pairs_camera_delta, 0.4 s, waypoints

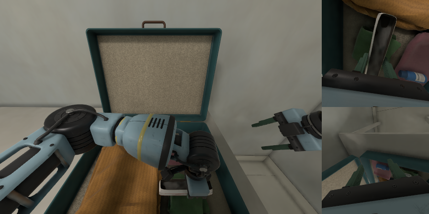R 363 105 386, -28 43 86, 8 90 -42, 69. L 97 277 374, 0 83 56, 0 -56 83, 41. Base. Head 0 34. Camera 521, 0 -83 -57

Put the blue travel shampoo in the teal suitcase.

R: position x=-1 y=+0 z=+0 rotation rx=+0.1 ry=+0.0 rz=-0.3 | L: position x=+0 y=+9 z=+6 grip=-3 | base forward=+0 left=+0 turn_left=+0.0
